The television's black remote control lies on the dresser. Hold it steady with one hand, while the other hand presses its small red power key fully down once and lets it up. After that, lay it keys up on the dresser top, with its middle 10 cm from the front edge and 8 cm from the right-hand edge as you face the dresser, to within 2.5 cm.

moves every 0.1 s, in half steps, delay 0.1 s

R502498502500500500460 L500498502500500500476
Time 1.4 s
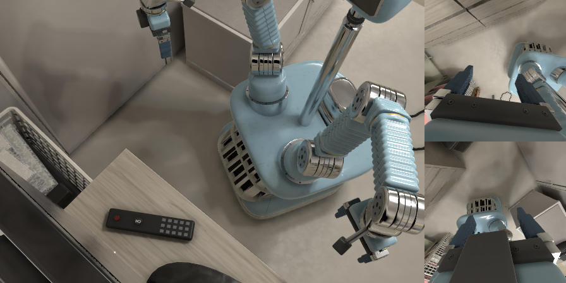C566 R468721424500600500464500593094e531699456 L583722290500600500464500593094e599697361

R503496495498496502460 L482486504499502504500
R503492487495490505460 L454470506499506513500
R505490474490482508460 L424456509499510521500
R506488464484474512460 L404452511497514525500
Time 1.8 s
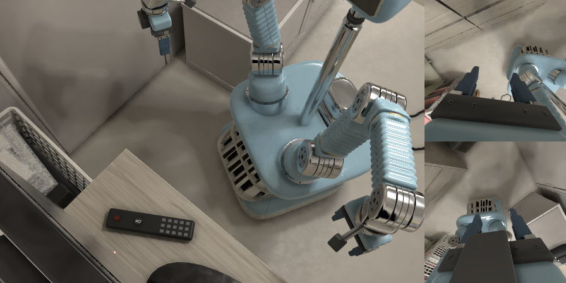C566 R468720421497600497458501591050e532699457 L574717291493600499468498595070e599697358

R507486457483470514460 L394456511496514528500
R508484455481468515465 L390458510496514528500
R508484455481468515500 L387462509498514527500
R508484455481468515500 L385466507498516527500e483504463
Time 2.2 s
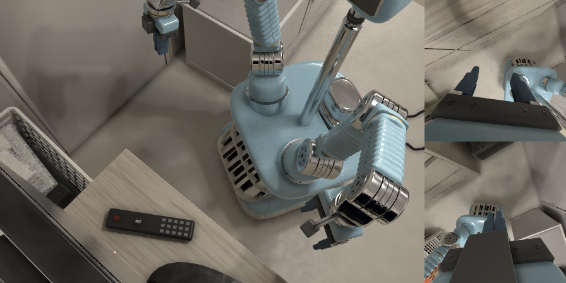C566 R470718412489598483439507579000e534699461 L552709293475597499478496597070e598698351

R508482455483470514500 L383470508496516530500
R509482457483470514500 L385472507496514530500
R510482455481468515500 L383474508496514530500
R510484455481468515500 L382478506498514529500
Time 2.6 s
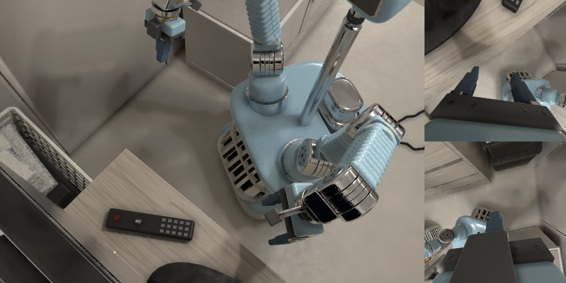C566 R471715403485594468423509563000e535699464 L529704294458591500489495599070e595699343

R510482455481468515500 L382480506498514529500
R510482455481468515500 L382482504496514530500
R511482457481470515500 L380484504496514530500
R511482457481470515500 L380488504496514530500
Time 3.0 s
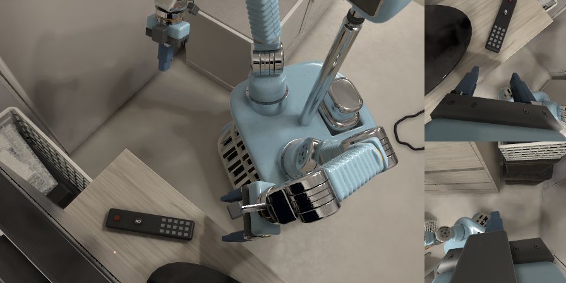C566 R473712393485587453410507543000e536699467 L505701295442581504500495600070e590702330

R513482456481468515500 L382492504496514530500
R513482456483468514500 L382494504496516530500
R512484462485472514500 L392496504495514526500
R508488472488480511500 L412498501497510521500
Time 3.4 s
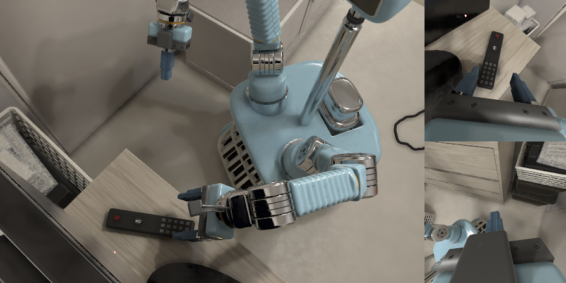C566 R475709384488579440402502522000e535699467 L482701296428569509511498599070e581708320

R507490484491488506500 L443498502497506515500
L473498500
R502496500498498500500
L500496502500500502500
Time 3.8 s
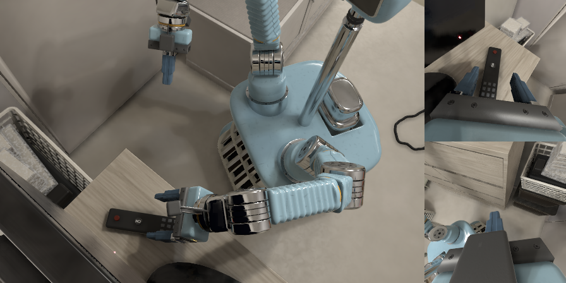C566 R476708382490577437401500516000e535699467 L474701296425565511514500599070e577710317

hold
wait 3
R503496503 L502494502
hold
hold
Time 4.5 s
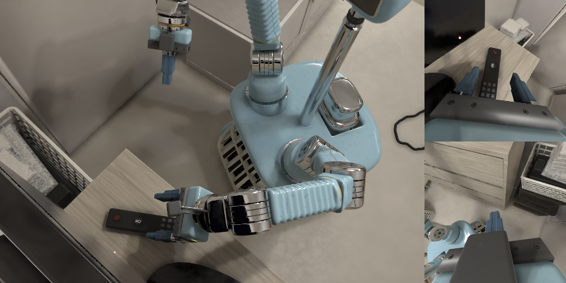C566 R476708382490577436401500516000e535699468 L474700296424564511514500599070e577710317

R502496502 L502496502
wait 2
L477512499
L454526498498502500500
L447540500
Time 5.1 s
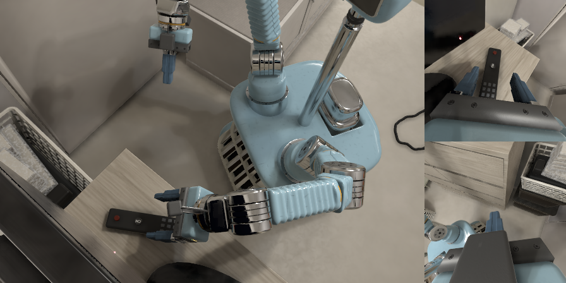C566 R476708382490577436401500516000e535699468 L472702296424564511514500599070e574711316

L458540503e483516481
L474532504
L486522503
L497508503
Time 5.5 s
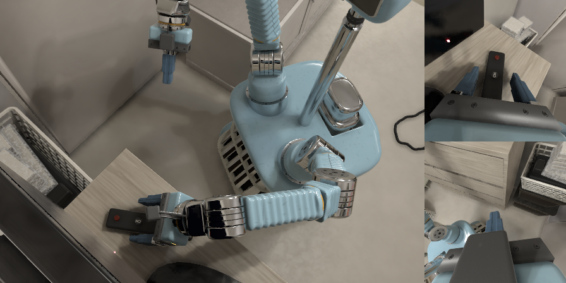C566 R476708382490577437401500516000e535699468 L464710295424564511515500599070e572713313

hold
hold
hold
L502496502500502500460
L502496502500502500460
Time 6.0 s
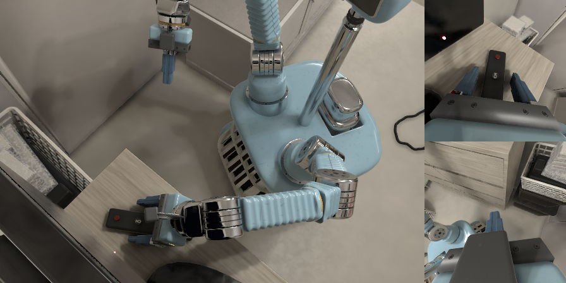C566 R476708382490577436401500516000e535699468 L464711296424564511515500599070e573713313

L500498502500500500460
L500498502500500500460
L500496502500500500490
L500496502500500500490
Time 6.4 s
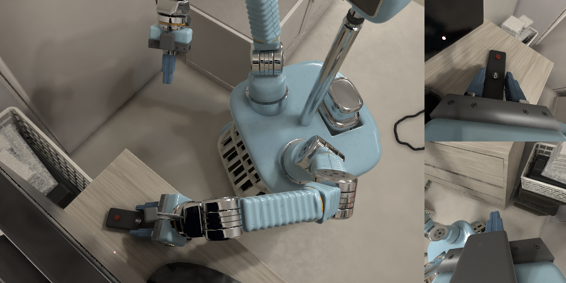C566 R476708382490577436401500516000e535699468 L464711296424564512516500599043e573713313

R503494495 L503488505500500500490
R503490487 L509472512
R507484476 L519456531494500501500
R509478465 L531450557482500504500
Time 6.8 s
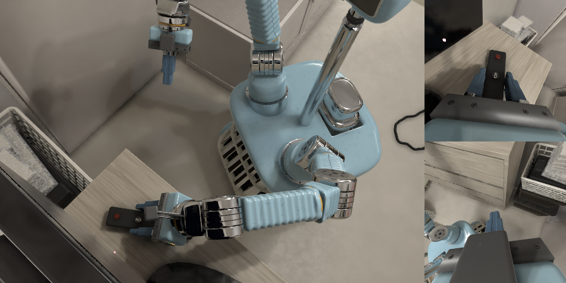C566 R476707380490577437401500516000e535699465 L464708297424564512516500599043e573712315

R511474457 L544454578472500504500
R510474453 L553470589466500505500
R509478451 L553488591464500506500
R511482450 L553500591462500504500
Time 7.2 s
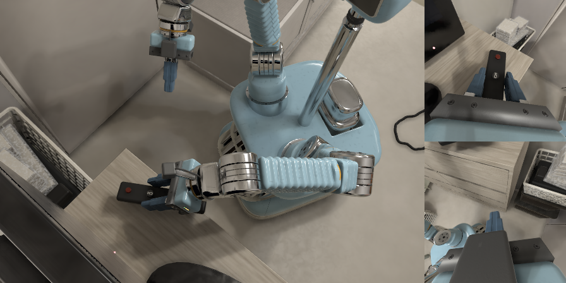C566 R478703371490577437401500516000e534699454 L473701312422562499515520597043e589702332

R513484450e500504447 L551506591462500504500
R513486450 L553510591464502504500
R514490454 L554516586464502506500
R511494459 L552520585464500506500
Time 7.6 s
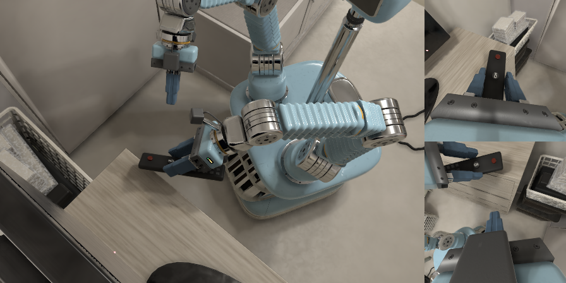C566 R481700361490577437401500516000e533700444 L483703330420557484514545588043e605698358

R509496467 L546520578466500504500
R509496475 L536516562474500502500
R507498484 L523512540484500502500
L510504518492500502500
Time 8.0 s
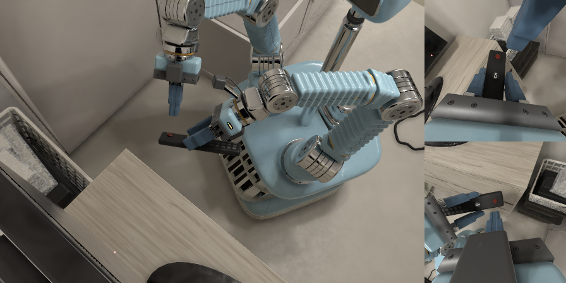C566 R482700354490577437401500516000e533701439 L491708344418550472512563577043e616702373

hold
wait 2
L502496502
R502498500
R500508492
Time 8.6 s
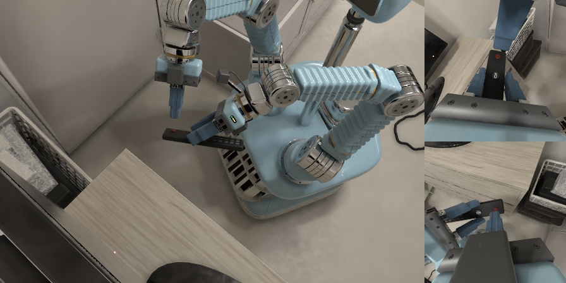C566 R482700354490577436401500516000e533700440 L492708346418549471512565575043e616702374

R498518484
R498524480
R498522480
R498518484
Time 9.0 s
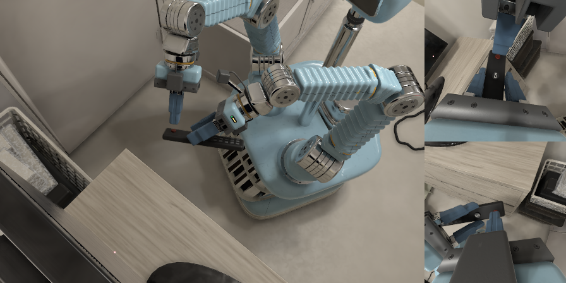C566 R482704351490577436401500516000e533701439 L492708346418549471512565575043e616702374

R499512488
R500508492
R501504494
hold
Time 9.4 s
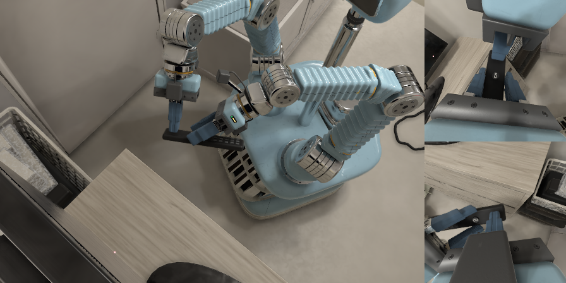C566 R482707348490577437401500516000e533701438 L492708345418549471512565575043e616702374

R500500500
hold
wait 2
R502490508
R502480518 L500494502
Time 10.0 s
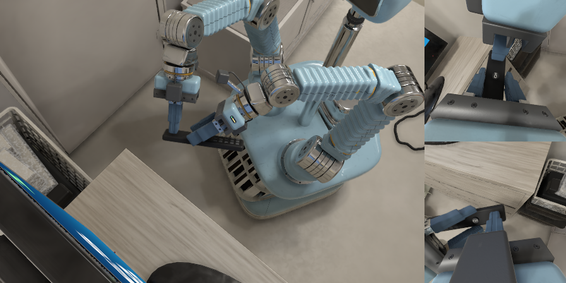C566 R481707348490577436401500516000e533701438 L492708345418549471512565575043e616702374

R503468532 L490490494506498501500
R501464543 L477486481513494501500
R493464559 L457480463523488501500
R488468572 L440474450529484502500
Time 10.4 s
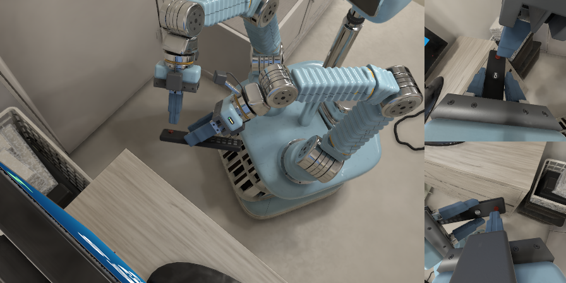C566 R481702355490576436401500516000e533700442 L488707343418550472510560579043e610700371

R483480571 L428474442533480501500e408480455
R483490561 L428476442535480502500e406486454
R486498546 L432482444533482503500e411492448
R489500533 L437484447531484503500
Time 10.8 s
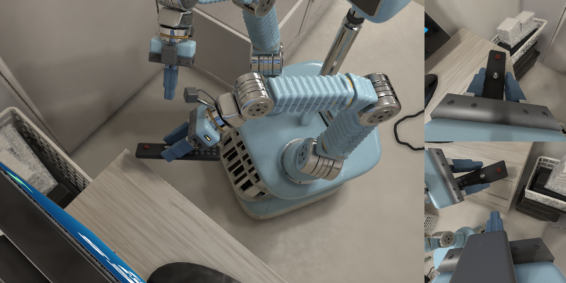C566 R478698368490576436401500516000e532699450 L474702332422557474498539592043e591696361

R494500518 L439486446530482504500e408504484
L432490445531482503500e391510508
L426500445533482503500e380520504
L424510445533482503500
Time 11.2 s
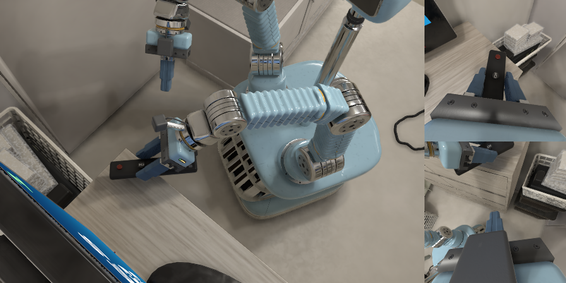C566 R476699371490576436401500516000e532699452 L461701320424561477486518597043e570698359

L431520448529484502500
R502496502 L443528455519490502500
L460532468509496502500
L475530481
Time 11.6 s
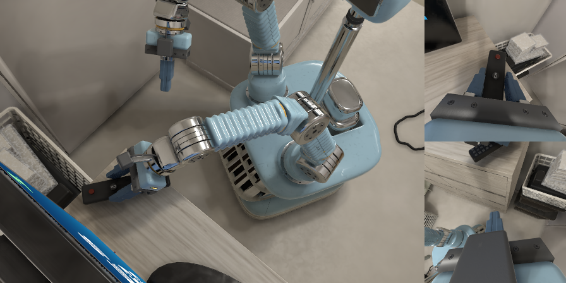C566 R476699371490577436401500516000e532699452 L448706310426564481476501597043e554704354

L486524491
L495516497
L500508500
hold
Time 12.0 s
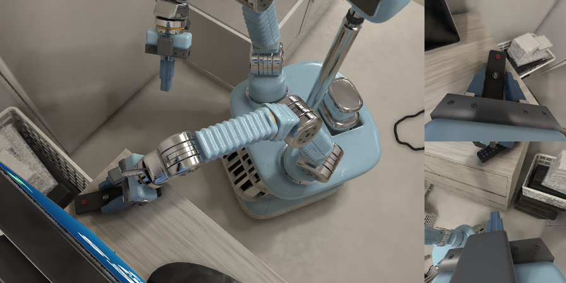C566 R476699371490577436401500516000e532699452 L445711308426564482476500597043e553704354

hold
hold
R502498508500500500540 L502498502500500500537
R501498514500500500540
R501496522500500500540
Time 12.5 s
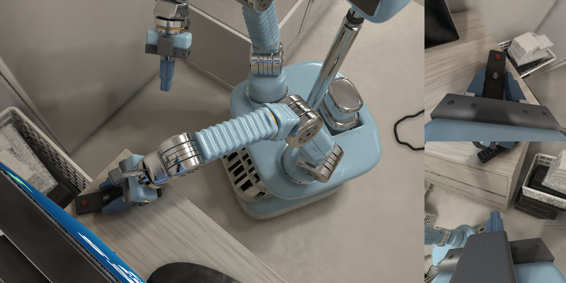C566 R476699372490577436401500516012e533699453 L445711308426564482476500597051e553704354

R500498527500500500540 L502494502
R501498533500500500540 L513482503
R501496533500500500540 L528468506
R501496533500500500532 L556448514
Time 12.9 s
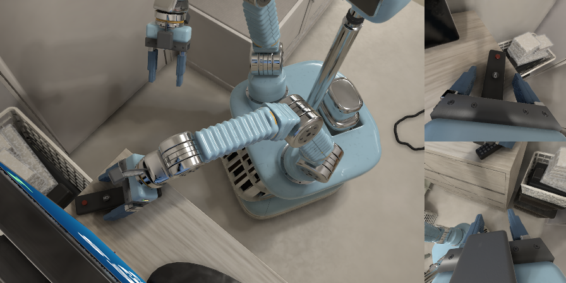C566 R476699377490577436401500516069e533699458 L446709308426564481476500597080e555704355

R501498533 L579436521
R501498533 L596436526
R501496531 L600446525
R499498525 L586460520e582484492
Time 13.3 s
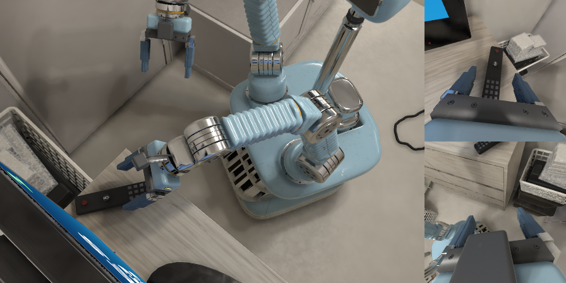C566 R476699384490576436401500516094e534699463 L462698313425564481476500597080e570699356

R500498518 L565474516
R500498510 L537488508
hold
hold
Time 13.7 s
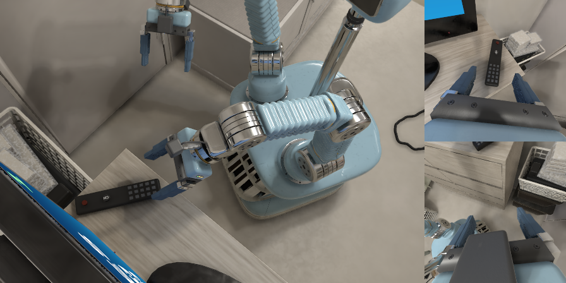C566 R476699387490577436401500516094e534699464 L473693315425564482476500597080e579697354

hold
hold
hold
L502496502
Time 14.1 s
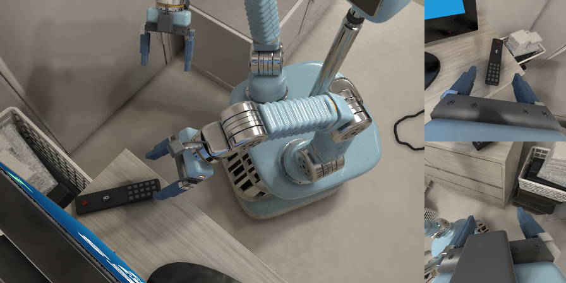C566 R476699387490577436401500516094e534699464 L473694315426564482476500597080e579697354

hold
hold
hold
hold
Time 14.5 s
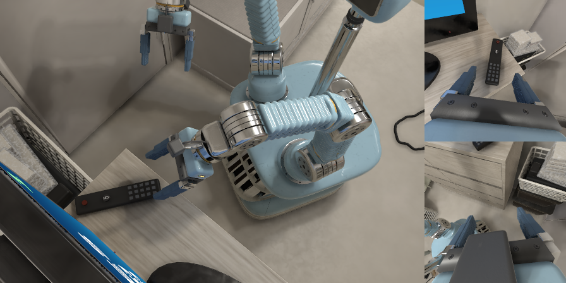C566 R476699387490577436401500516094e534699464 L473693315426564482476500597080e579697354

done
